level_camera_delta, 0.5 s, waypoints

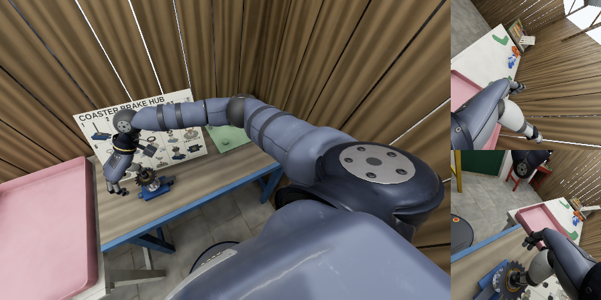R -312 522 237, 1 100 2, -61 2 -79, 58, tips 17 6 125, 24 79 125, 6 79 125, -10 40 66, -21 40 59. L -611 177 8, -60 -7 80, 75 -40 53, 96, tips 15 12 123, 21 -106 124, 4 -106 125, -13 -107 122, -28 -104 102. Base. Head -36 55. Camera 1519, 0 81 58, 100 0 0

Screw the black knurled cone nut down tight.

R500512522498486501481t487518498i501500500m500499500r500500500l500500500 L494502504499500499500 B500500500 E501500
